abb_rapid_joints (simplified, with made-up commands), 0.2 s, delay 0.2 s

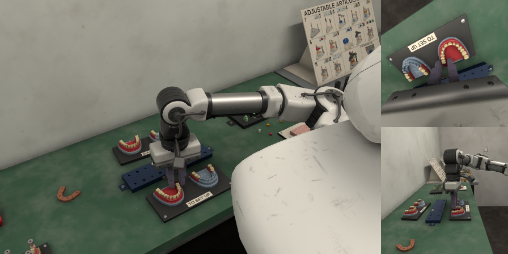R joints 41 98 -76 122 -76 97 -97, 607 145 38, 0 0 -100, 0 100 0, 16. Torso joints 458. Base. Camera -19 338 689, 75 -28 -60, -36 -93 -1
MoveAbsJ [40.7,98.0,-76.3,122.3,-75.9,96.9,-96.8], v10, fine, tool0;
g_MoveTo 15.8;
Set_torso [458.5];
Set_base [0.0,0.0,0.0];

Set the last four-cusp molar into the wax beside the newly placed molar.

MoveAbsJ [40.7,99.1,-74.9,121.5,-74.3,97.6,-95.3], v60, fine, tool0;
